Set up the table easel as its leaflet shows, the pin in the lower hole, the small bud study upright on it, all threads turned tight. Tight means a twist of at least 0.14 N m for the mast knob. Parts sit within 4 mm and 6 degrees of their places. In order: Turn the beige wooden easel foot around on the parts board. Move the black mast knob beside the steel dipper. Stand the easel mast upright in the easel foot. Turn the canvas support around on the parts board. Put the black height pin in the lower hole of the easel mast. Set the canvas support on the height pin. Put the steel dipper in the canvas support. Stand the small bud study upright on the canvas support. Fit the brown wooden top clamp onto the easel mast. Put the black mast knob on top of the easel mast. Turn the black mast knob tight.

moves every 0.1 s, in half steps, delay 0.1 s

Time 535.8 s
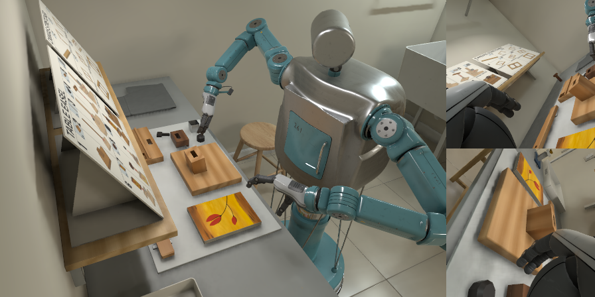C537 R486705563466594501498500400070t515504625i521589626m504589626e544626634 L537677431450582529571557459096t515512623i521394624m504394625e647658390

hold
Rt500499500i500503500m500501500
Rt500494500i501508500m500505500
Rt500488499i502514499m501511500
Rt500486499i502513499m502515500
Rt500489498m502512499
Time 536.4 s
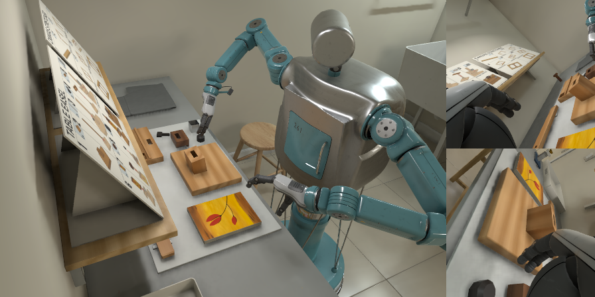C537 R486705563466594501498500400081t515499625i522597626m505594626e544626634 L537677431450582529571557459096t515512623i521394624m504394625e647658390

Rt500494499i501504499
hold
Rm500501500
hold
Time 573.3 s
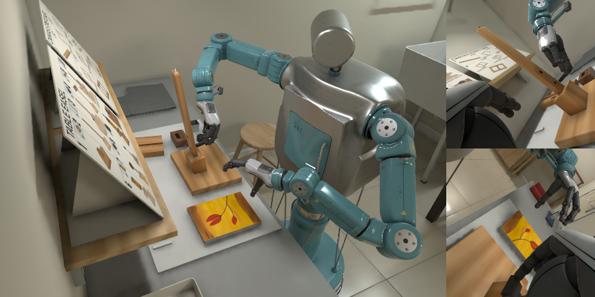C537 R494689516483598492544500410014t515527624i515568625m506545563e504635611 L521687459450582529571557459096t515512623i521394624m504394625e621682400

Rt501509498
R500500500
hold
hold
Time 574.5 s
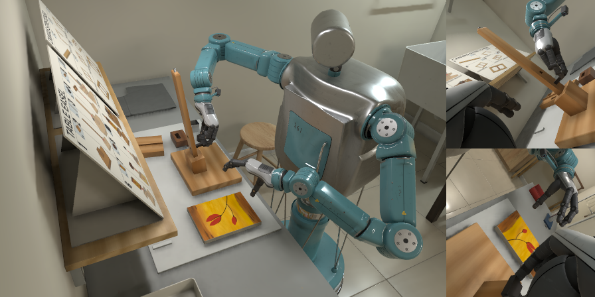C537 R491688513480597489547500412014t515527624i515568625m506545563e502635608 L521686459450582529571557459096t515512623i521394624m504394625e621682400

hold
hold
R486504495
R475506490
R471506487
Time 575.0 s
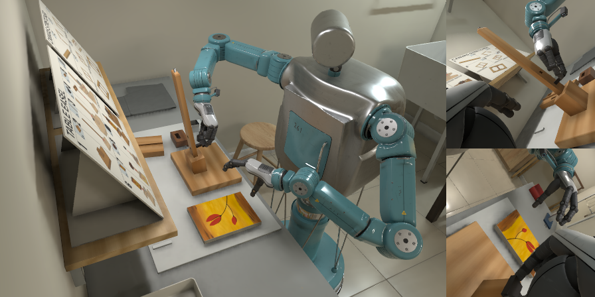C537 R490688513480597489547500412014t515527624i515568625m506545563e501635608 L521686459450582529571557459096t515512623i521394624m504394625e621682400

R473504487t500509498
R485504493
R494502497
hold
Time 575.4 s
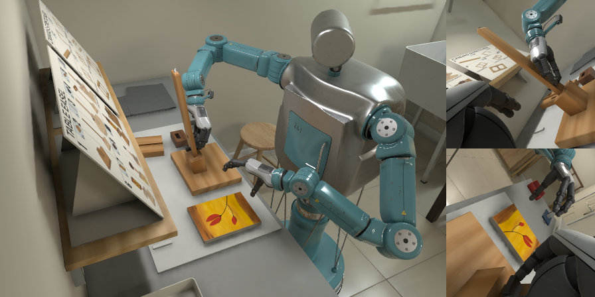C537 R485689511480597489547500412014t515527624i515568625m506545563e499635604 L521686459450582529571557459096t515512623i521394624m504394625e621682400

hold
R498500500500500498500t500507499i501494499
Rt500502500i500498500
R498500498502500496500t500499500i500501500
R498500498502500496500t500499500i500501500
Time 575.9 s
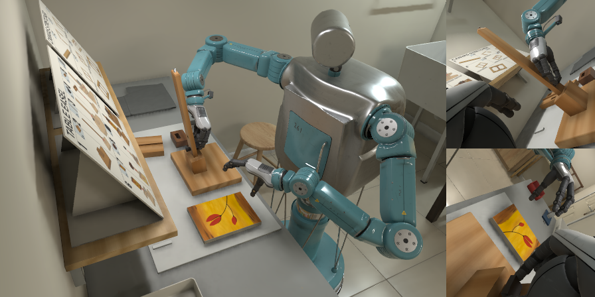C537 R485689511481598489547499412014t515527625i515568626m506545563e498635604 L521686459450582529571557459096t515512623i521394624m504394625e621682400

R498500500502500496500t500498500i500502500
R502498502502500496500t500498500i500502500
R515492507500500500500t500494500i500506500m500500502
R529486517497500506500t500489500i500510500m500499506
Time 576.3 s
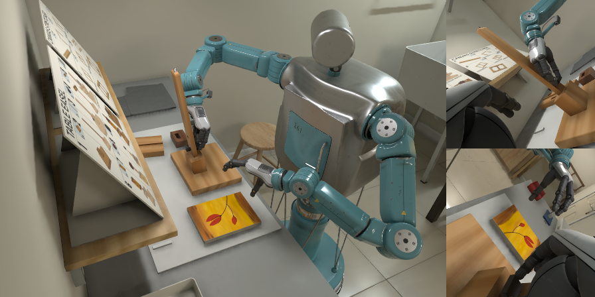C537 R485689511484598491547500412017t515525625i515570626m506545563e498635603 L521686459450582529571557459096t515512623i521394624m504394625e621682400

R526482541497500506500t500489500
R514478564498500504500m500500506
R496480582498500502500m500500506
R484482589
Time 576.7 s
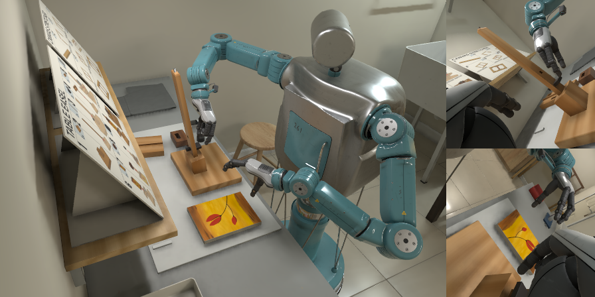C537 R489685519480597489547500411032t515514625i515580626m506544569e505635612 L521686459450582529571557459096t515512623i521394624m504394625e621682400

R481484577
R487488557
R491494529m500500501
hold
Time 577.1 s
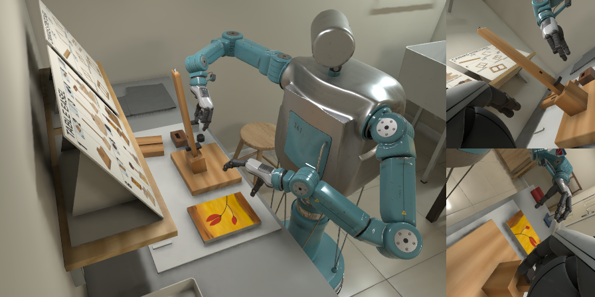C537 R486682534480597488547499412034t515513625i515580626m506544573e516636622 L521686459450582529571557459096t515512623i521394624m504394625e621682400

hold
hold
hold
Rt500498500i501504500m500500504
Rt500490501i502512501m499501521
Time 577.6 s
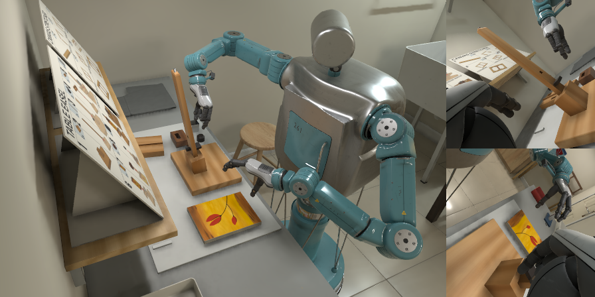C537 R486682536480597489547499412034t515513625i515580626m506544574e516636622 L521686459450582529571557459096t515512623i521394624m504394625e621682400

Rt500481500i505519500m498522542
Rt501478498i505518499m498555545
Ri504514498m499554530
Rt500492498m500541510
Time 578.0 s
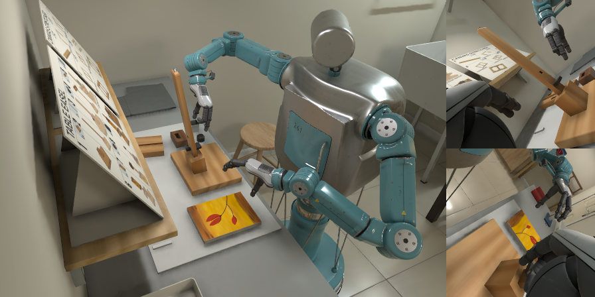C537 R486682535480597489547499412069t515496625i519598626m504562616e516636622 L521686459450582529571557459096t515512623i521394624m504394625e621682400

Rm500520500
hold
hold
Rm500501500
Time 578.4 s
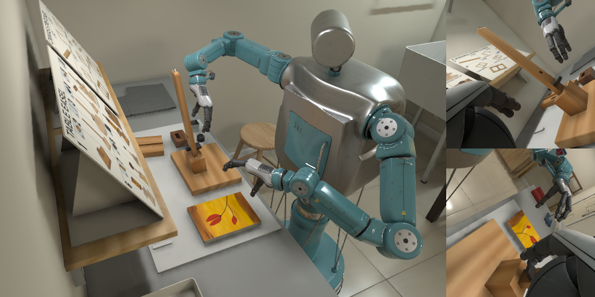C537 R486682535480597489547499412096t515488623i521604625m504605625e516636622 L521686459450582529571557459096t515512623i521394624m504394625e621682400

hold
hold
R476510502501502506500t500507502i501498501m500498500
R452522502503504510500t500510502i501495501m500492500
R428532499505506514500m500489500
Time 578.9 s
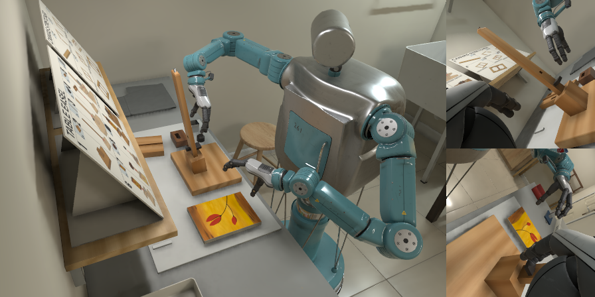C537 R482683536477597490546501411096t515491624i521603625m504605625e516636622 L521686459450582529571557459096t515512623i521394624m504394625e621682400

R412538498504508518500t500505500i500496500m500495500
R404542499504510520500t500502499i500497499m500495500
R404542499504510522500i500497500
R404542499506510523500t500502500i500499500e465500469
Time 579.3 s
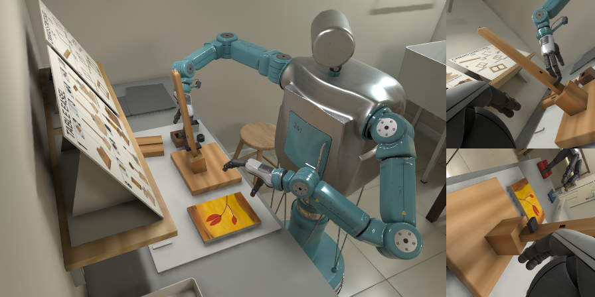C537 R463691535465594494540509409083t515499624i521596625m504597625e510636617 L521686459450582529571557459096t515512623i521394624m504394625e621682400

R404542497506508521500t500500501i500499500e463500462
R402540497506510521500t500500501e463502460
R404542499508510521500t500499500e464506456
R404540499508510523500e462508452
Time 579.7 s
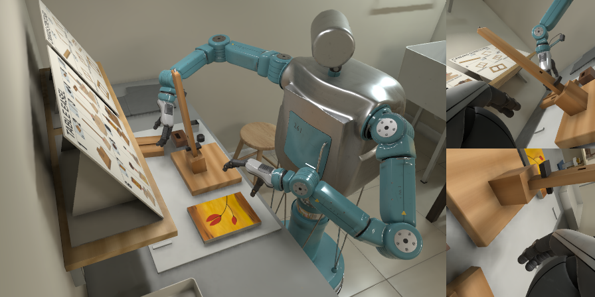C537 R442700535452588501531519407081t515499625i521595625m504595625e502637609 L521687459450582529571557459096t515512623i521394624m504394625e621682400

R408540498506508521500
R424534499506506517500
R444524499505506513500
R470512499501504508500
